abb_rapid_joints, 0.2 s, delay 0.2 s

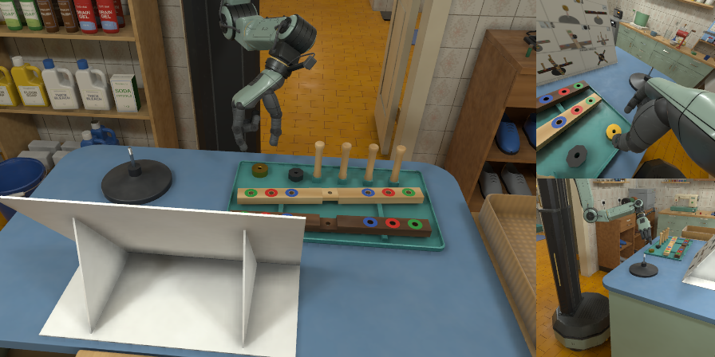R joints -11 2 105 -40 -94 98, 557 -43 939, 33 1 -95, 3 -100 0, 34, tips 20 20 149, 20 92 150, 8 52 89, -13 48 80. Torso joints 777. Camera 1379 -249 1480, -76 21 -61, 27 96 0
MoveAbsJ [-11.4,1.9,105.1,-39.8,-94.1,98.4], vmax, fine, tool0;
g_MoveTo 33.8;
Set_thumb [19.8,19.6,148.8];
Set_index [19.7,92.4,149.9];
Set_middle [7.9,52.5,89.5];
Set_ring [-13.5,48.1,79.8];
Set_torso [776.6];

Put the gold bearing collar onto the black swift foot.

MoveAbsJ [-11.1,2.6,94.8,-39.7,-86.6,104.4], vmax, fine, tool0;
Set_thumb [19.8,19.3,148.8];
Set_index [18.9,92.5,150.1];
Set_middle [7.8,52.6,90.4];
Set_ring [-13.5,48.1,79.9];
